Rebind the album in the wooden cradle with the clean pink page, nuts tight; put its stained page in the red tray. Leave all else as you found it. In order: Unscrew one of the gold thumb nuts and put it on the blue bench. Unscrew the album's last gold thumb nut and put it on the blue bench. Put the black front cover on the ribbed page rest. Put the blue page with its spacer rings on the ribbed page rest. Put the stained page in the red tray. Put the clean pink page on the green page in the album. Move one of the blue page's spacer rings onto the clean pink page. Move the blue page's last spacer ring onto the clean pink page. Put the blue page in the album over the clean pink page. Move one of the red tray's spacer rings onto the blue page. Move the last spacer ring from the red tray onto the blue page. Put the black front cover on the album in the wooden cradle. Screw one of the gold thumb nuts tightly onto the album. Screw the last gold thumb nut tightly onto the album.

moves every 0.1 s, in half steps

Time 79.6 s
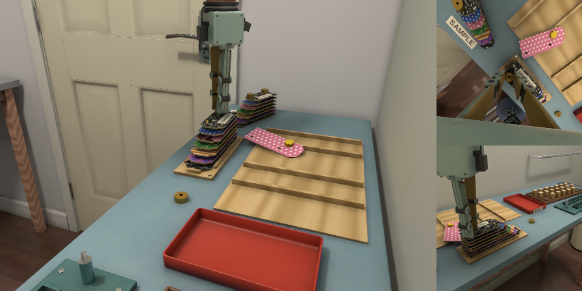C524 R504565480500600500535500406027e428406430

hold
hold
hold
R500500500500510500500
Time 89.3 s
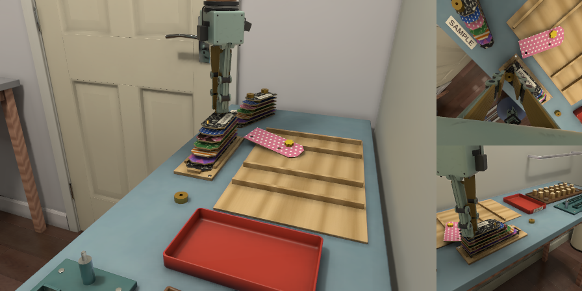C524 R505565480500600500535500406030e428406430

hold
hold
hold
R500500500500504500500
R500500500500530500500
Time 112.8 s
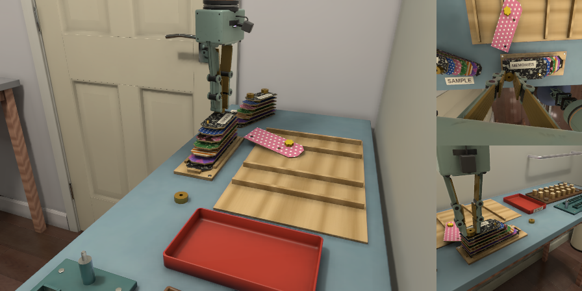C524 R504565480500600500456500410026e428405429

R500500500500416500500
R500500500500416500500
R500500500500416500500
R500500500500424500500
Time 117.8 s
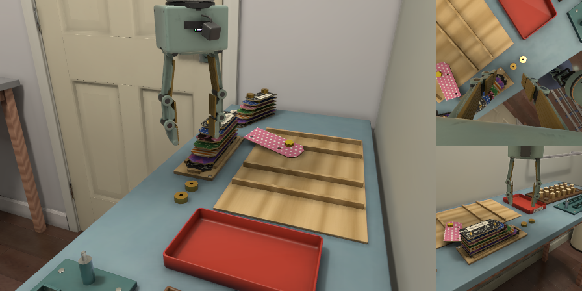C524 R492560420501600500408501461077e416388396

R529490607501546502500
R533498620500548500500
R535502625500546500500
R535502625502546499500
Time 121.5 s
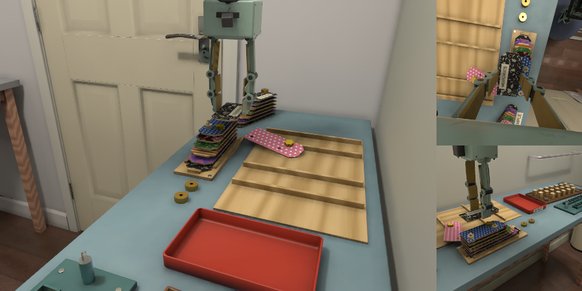C524 R513559457500600500406500533064e429401417

R566500422
R565500420
R565500420
R567500419499502498500
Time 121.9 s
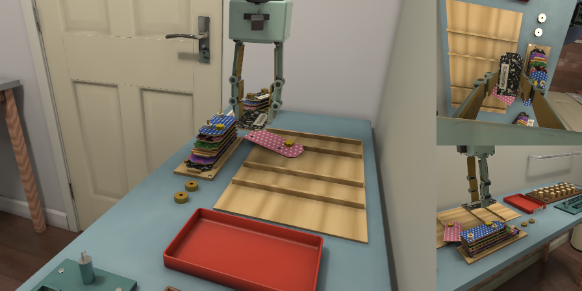C524 R525559443499600501406499533064e437404408

R567500419
R567500419
R565508424
R560518428
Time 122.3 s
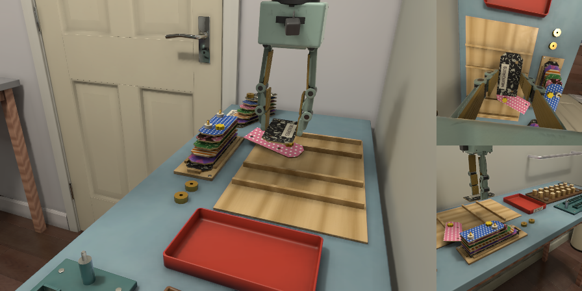C524 R541560425499600501406499534064e445409400

R549532441
R537548455
R524570472
R514578485
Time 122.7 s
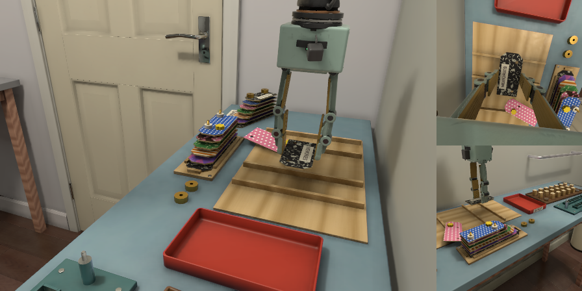C524 R547569417499600501406499534064e454416396

R504574494
R500560500
R499540503
R499526503
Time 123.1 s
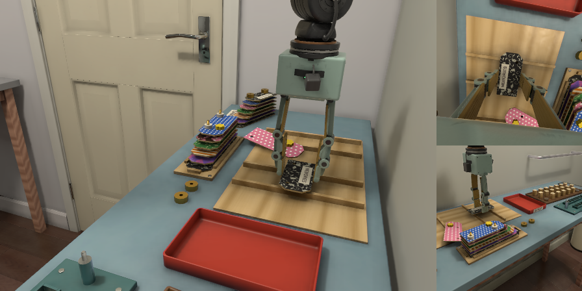C524 R548582416500600500406500534064e459422397

R498518501
R500514500500500500513
hold
hold
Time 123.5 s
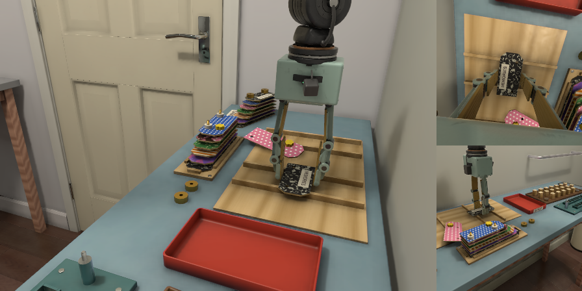C524 R548584416500600500406500534075e460423397

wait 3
R500500500
hold
hold
R500490500
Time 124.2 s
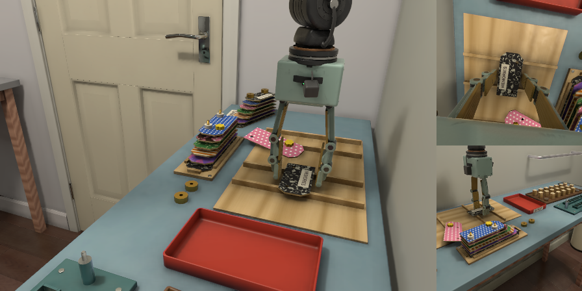C524 R548584416500600500406500534077e460423397

R500476500
R500454500
R500438500
R498422501
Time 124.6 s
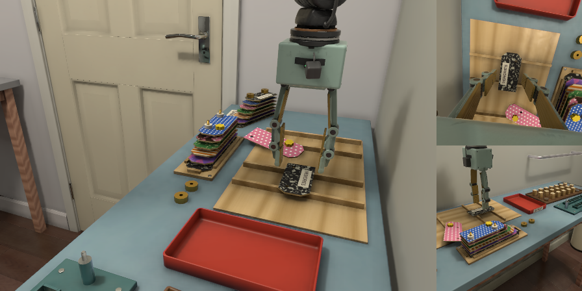C524 R548576416500600500406500534078e457419396

R497412503
R489420512
R481438524
R466462542
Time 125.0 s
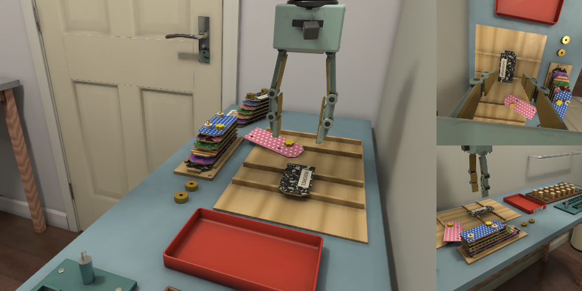C524 R545559419501600500406501534077e449411396

R454476556
R441490574
R430496586
R422500593
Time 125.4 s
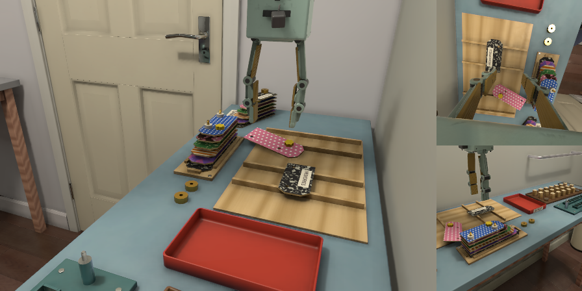C524 R532557435501600500406501534078e441406403

R420500593
R421500595
R420500593
R427500589
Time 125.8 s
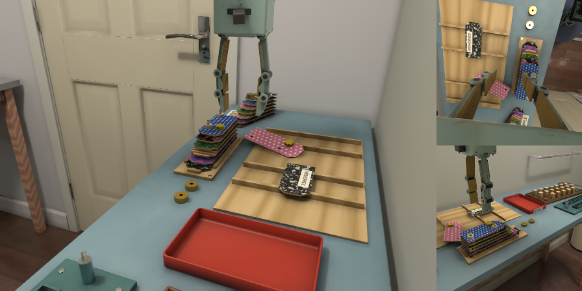C524 R516557454501600499406502534077e431401413

R435502580
R446512563501498504500
R460522548
R474532530
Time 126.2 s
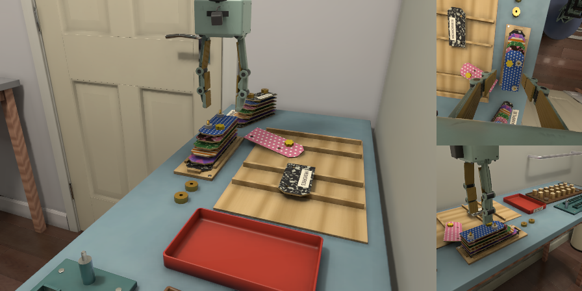C524 R506559465501600499406501533078e426400421

R487538517
R496534506
R500522500
R502510499
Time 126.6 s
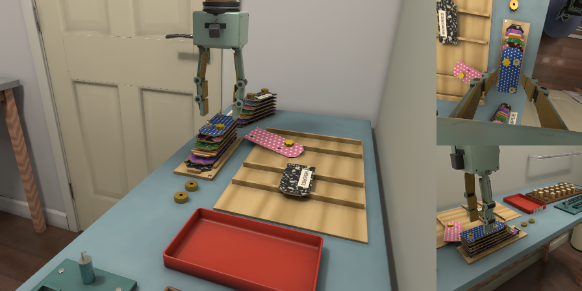C524 R505566467500600499406500533077e428403423

R502504499502500499500
hold
hold
hold
hold
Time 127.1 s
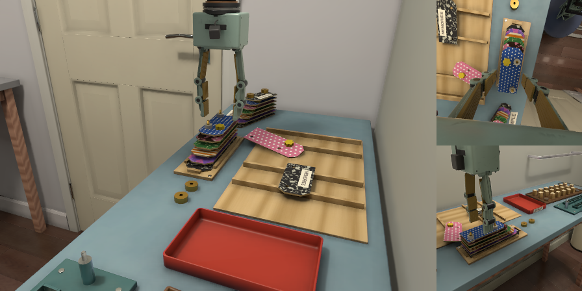C524 R505566467500600500406500533078e428403423

hold
R499506503
R499512503
R500516500
R500518500
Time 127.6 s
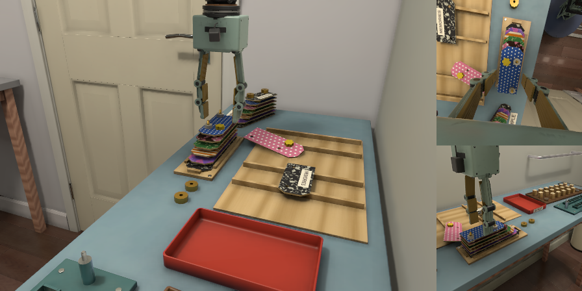C524 R505568468500600500406500533077e429404424

R500516500
R501512502
R500504500
hold
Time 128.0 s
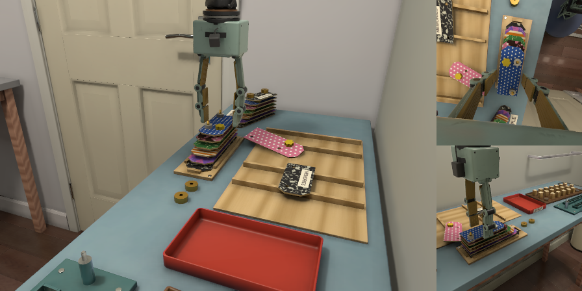C524 R505570468500600500406500533077e430405424

R500500500500500500485
hold
hold
hold
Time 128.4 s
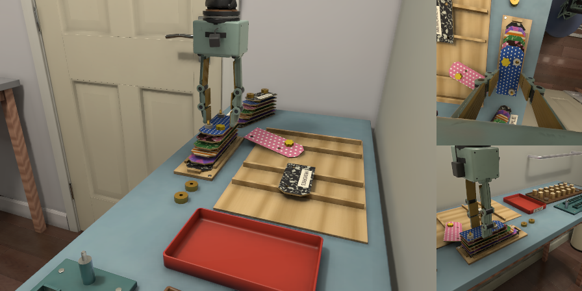C524 R505570468500600500406500533063e430405424

hold
hold
R500494500
R500486500
R499476498
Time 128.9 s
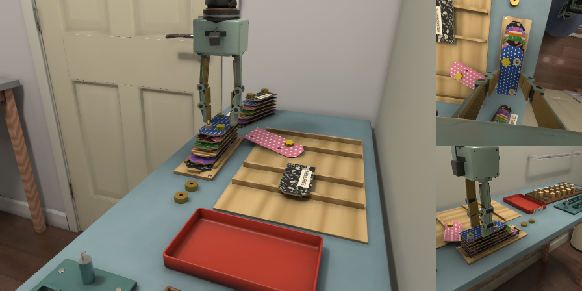C524 R505570468500600500406500533063e430404424

R500470500
R500468500
R501470497
R507474485
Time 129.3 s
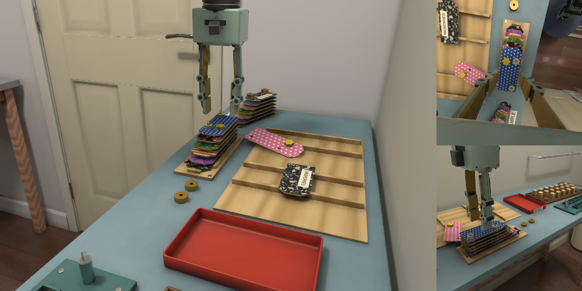C524 R505563467500600500406500533062e427402422

R515476471
R524484453
R531490436
R538496421
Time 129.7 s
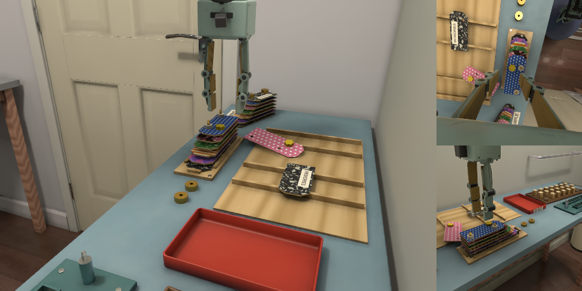C524 R508559461500600500406500533062e428400416

R542498413
R544498413
R544500413
R539506419497502499500
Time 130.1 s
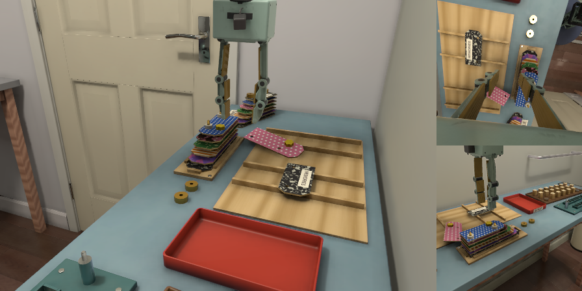C524 R517559443500600501406499533062e432400407

R534514427
R528526441
R522536454
R517550469
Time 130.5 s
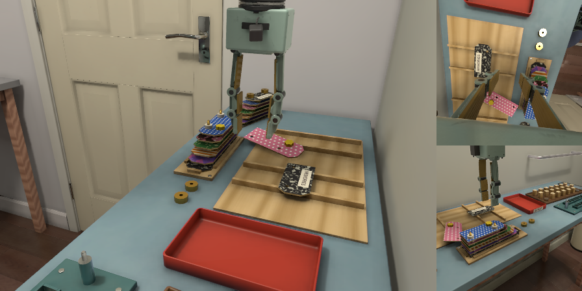C524 R524563428499600501406499534062e438403401

R511558477
R506562487
R502560495
R500550500
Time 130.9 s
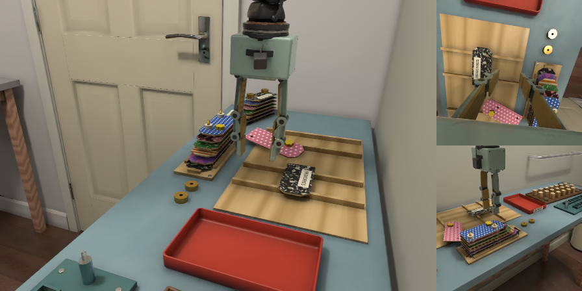C524 R526576425499600500406499534062e445409402

R500540500
R500526500
R500520500
R500514500
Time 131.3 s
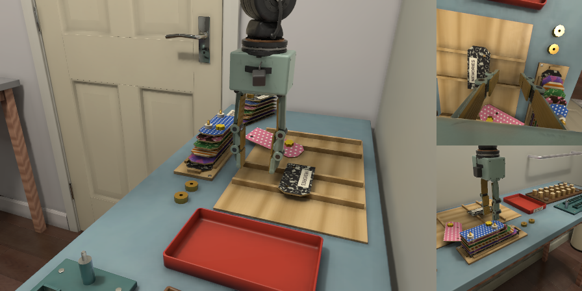C524 R526582425500600500406500534062e448412403

R498510501502500499515
hold
R500502500
hold
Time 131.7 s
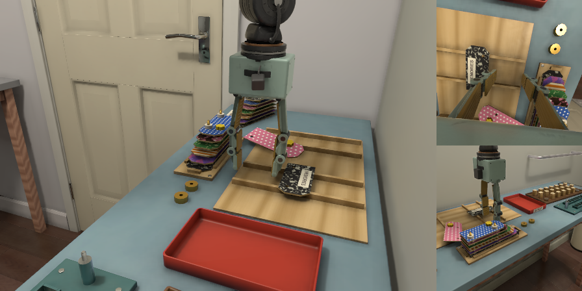C524 R526584425500600501406500534077e449412403

hold
hold
R500488500
R500474500
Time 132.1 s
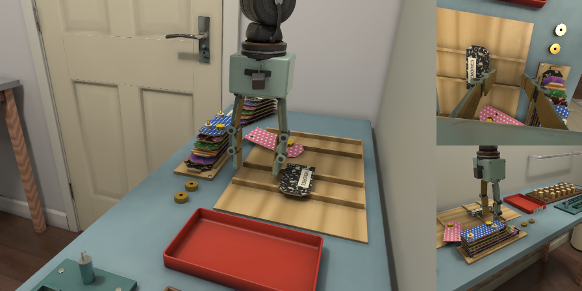C524 R526582425500600501406500534078e449412402

R500452500
R498436501
R499420503
R496412508
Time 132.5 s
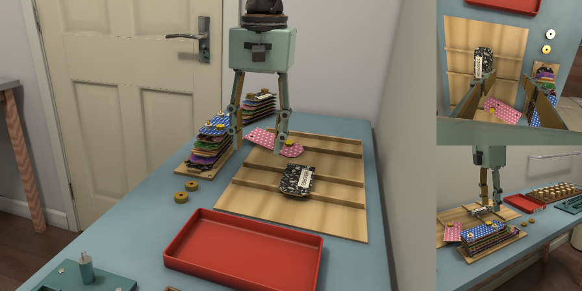C524 R526571425501600501406500534077e442406401

R490424520
R483444536
R472470559
R462484579
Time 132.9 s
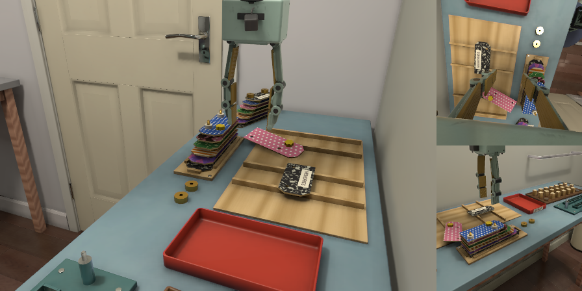C524 R521558434501600501406500534077e434400403

R453494597
R448498607
R446502608501498502500
R450504600
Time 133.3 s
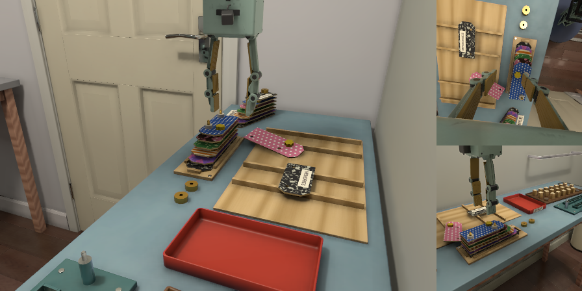C524 R510558455501600499406501533077e428399413

R461510581
R469518564
R482532540
R490540520
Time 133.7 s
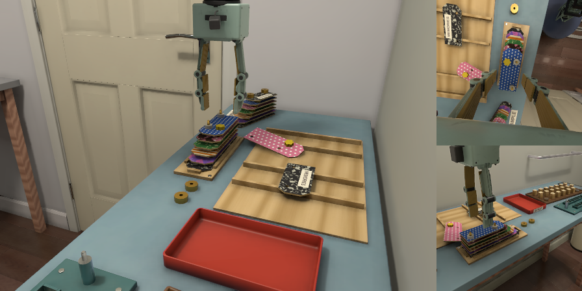C524 R505562467500600499406501533078e426401422

R498536507
R501524502
R500510500
hold
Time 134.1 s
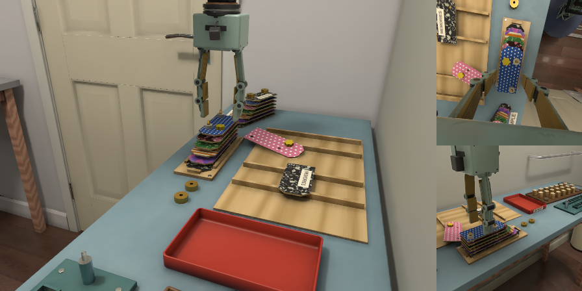C524 R505567468500600500406500533078e429403423

hold
hold
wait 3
R502506499
R502512499
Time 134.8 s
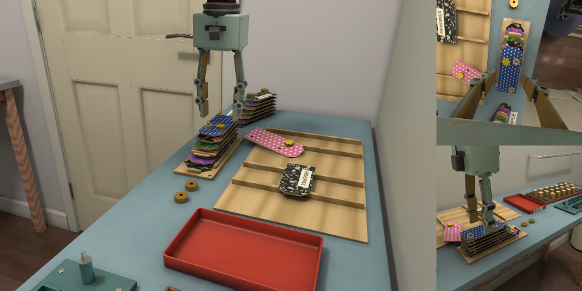C524 R505567468500600500406500533077e429403423

R502518499
R500518500499502498500
R500516500
R500512500
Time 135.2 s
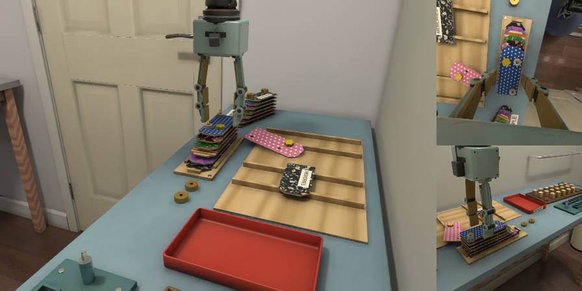C524 R505570468500600500406500534078e430405424

hold
hold
R500500500500500500486
R500500500
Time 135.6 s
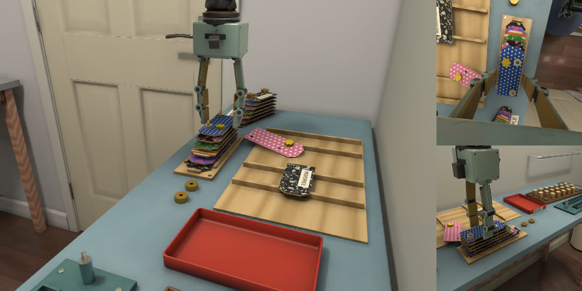C524 R505571467500600500406500534077e431405424

hold
hold
hold
hold
hold
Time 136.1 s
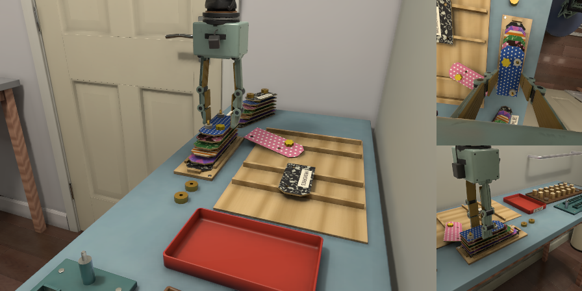C524 R505571467500600500406500534066e431405424

hold
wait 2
R500496500
R500490500
R500482500
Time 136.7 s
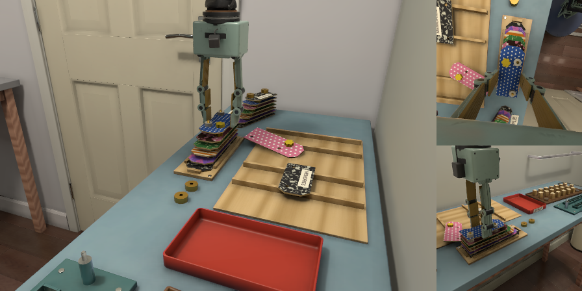C524 R505571467500600500406500534064e430405424

R500476500
R500476500
R500478500
R500484500
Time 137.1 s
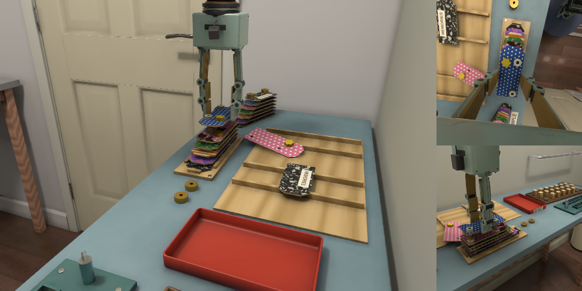C524 R505566467501600500406501534064e428403423

R500488500
hold
hold
hold
R500494500
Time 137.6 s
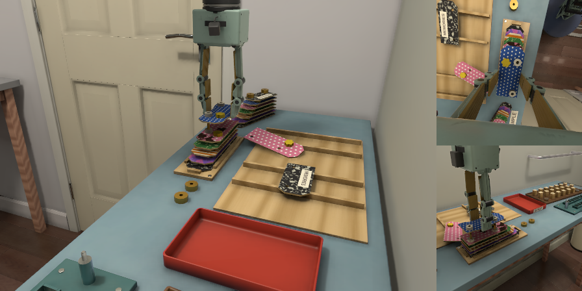C524 R505564467500600500406500534064e428402422

R501486496
R507482485
R515482471
R524486453
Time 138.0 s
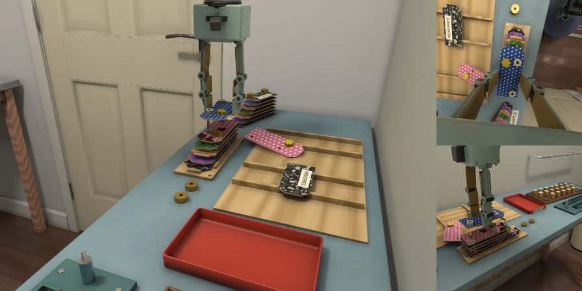C524 R506561465501600500406501534064e427401420

R530490439
R537496424
R542498415
R542500409
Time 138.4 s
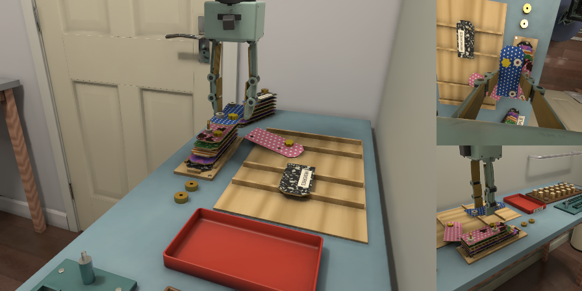C524 R514560450500600501406500534064e430400412

R541500412
R539506419
R536514428
R528526441
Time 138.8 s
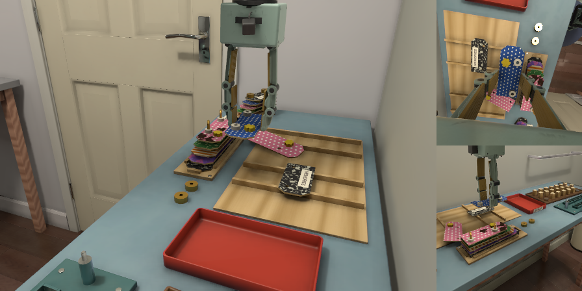C524 R522561433500600501406499534064e435401403

R522536454
R514548468497500499500
R509560478
R506564487
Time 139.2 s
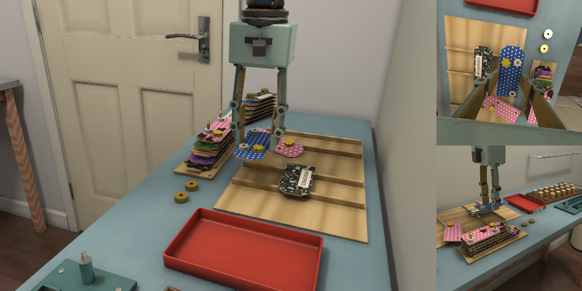C524 R525568426499600501406499534064e442406401

R502560495
R500550500
R501540502
R500528500
